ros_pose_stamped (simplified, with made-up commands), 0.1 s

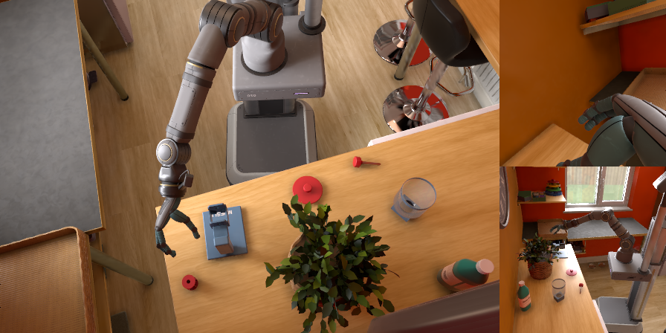R 679 -194 197, 67 51 -54, 58 -81 -5, 55, tips 13 6 104, 18 73 106, 4 73 105. Camera 894 36 1124, -40 -7 -91, 0 100 -8
pose: {position: {x: 0.6786, y: -0.1942, z: 0.1969}, orientation: {x: -0.838, y: -0.259, z: -0.450, w: 0.166}}
gripper: {position: 0.0547}
thumb: {thumb_x: 0.0127, thumb_y: 0.0055, thumb_z: 0.1045}
index: {index_x: 0.0177, index_y: 0.0726, index_z: 0.1056}
middle: {middle_x: 0.0035, middle_y: 0.0731, middle_z: 0.1053}

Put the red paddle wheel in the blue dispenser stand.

pose: {position: {x: 0.7011, y: -0.2251, z: 0.1322}, orientation: {x: -0.834, y: -0.224, z: -0.482, w: 0.143}}
gripper: {position: 0.0548}
thumb: {thumb_x: 0.0123, thumb_y: 0.0053, thumb_z: 0.1046}
index: {index_x: 0.0177, index_y: 0.0728, index_z: 0.1056}
middle: {middle_x: 0.0035, middle_y: 0.0732, middle_z: 0.1054}
